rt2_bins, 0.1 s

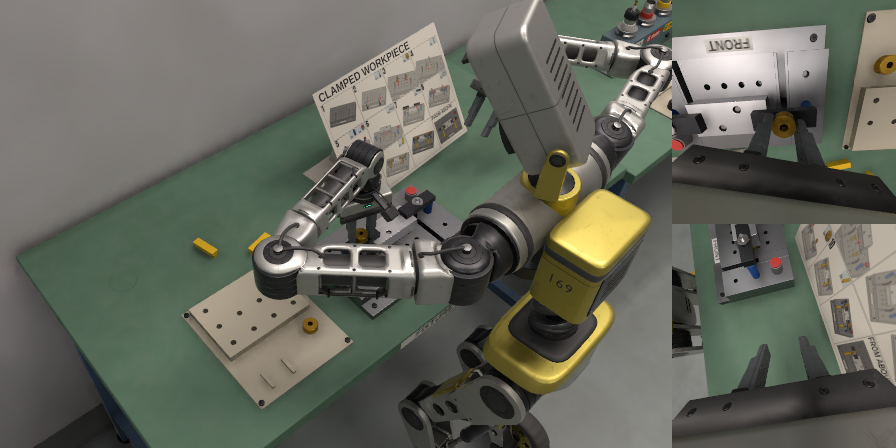R 351 -259 151, 4 50 -86, 100 -8 0, 41. L 337 151 108, 0 0 -100, 37 93 0, 30. Base. Camera -303 875 1185, 48 -48 -74, -71 -71 1

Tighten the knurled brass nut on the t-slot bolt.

0 128 128 128 128 128 128 160 128 128 128 128 128 91 197 128 128 128
